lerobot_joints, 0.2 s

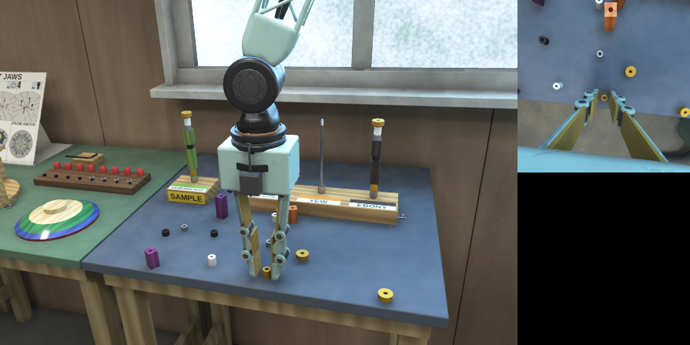R joints -6 46 110 1 24 96, 759 73 30, -1 0 -100, -100 2 1, 28. Torso joints 156. Base. Camera 562 721 515, 27 -87 -41, -96 -28 -5
{"j1.pos": -5.6, "j2.pos": 46.4, "j3.pos": 109.6, "j4.pos": 0.7, "j5.pos": 24.4, "j6.pos": 96.2, "grip.pos": 16, "t1.pos": 155.6, "forward.pos": 0.0, "left.pos": 0.0, "turn_left.pos": 0.0}

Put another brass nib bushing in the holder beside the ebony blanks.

{"j1.pos": -5.6, "j2.pos": 46.3, "j3.pos": 109.7, "j4.pos": 0.7, "j5.pos": 24.2, "j6.pos": 96.2, "grip.pos": 6, "t1.pos": 155.7, "forward.pos": 0.2, "left.pos": 0.0, "turn_left.pos": 0.0}
